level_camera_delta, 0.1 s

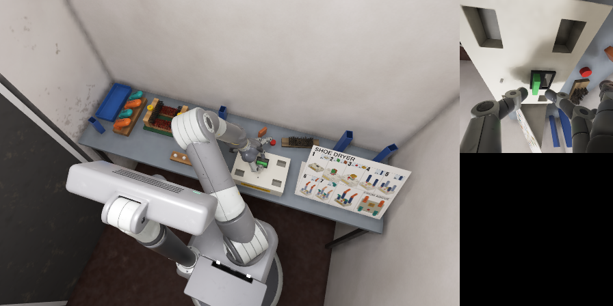R 146 1253 572, 50 87 -4, 22 -9 97, 32, tips 0 -29 175, 30 119 162, 0 27 178, -30 119 162. Base. Camera 1368, -1 90 44, 100 1 0

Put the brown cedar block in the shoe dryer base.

R502466509500481504534t500483500i500505495m500517500r500505495
